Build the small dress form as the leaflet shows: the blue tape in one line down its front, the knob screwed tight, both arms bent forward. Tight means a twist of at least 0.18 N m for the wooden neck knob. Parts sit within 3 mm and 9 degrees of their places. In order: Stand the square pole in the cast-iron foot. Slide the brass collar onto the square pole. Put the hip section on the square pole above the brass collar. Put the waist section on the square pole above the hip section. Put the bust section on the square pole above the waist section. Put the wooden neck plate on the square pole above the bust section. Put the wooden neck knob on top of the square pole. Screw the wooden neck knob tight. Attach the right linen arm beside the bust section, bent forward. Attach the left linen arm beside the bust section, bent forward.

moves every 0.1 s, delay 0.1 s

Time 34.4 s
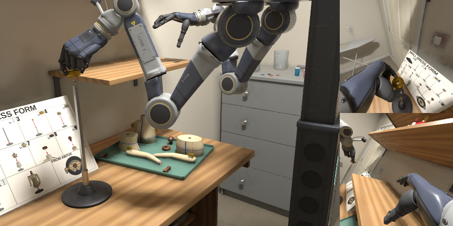C517 R498522580439574473426434488096t515488623i521606624m504606625r487607622l472604602e565571574 L431538478466587536573500568019t516477624i515430625m506455563r490457556l478458551e495566465

L501507500499500501500
L502508499
L502508499
L501508500
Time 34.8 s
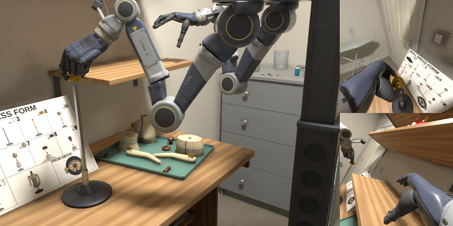C517 R498522580439574473426434488096t515488623i521606624m504606625r487607622l472604602e565571574 L431542477465587535573501568019t516477624i515430625m506455563r490457556l478458551e499568465

L501508500
L502508500
hold
L501500500
